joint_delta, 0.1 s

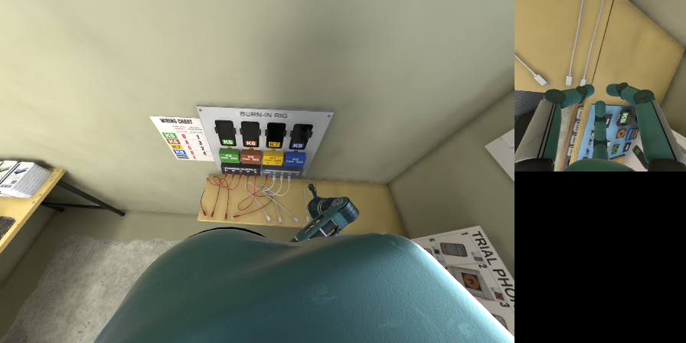R joints 84 12 99 32 -109 55, 181 -417 114, 4 -44 -90, -71 -65 28, 23, tips 0 -20 152, 17 10 153, -17 10 153. Torso joints 774. Base. Head -30 57. Camera 91 -34 855, 47 -27 -84, -49 -87 0

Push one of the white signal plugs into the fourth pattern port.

R504569355527510633501t500499501i500500501m500500501 B500500500
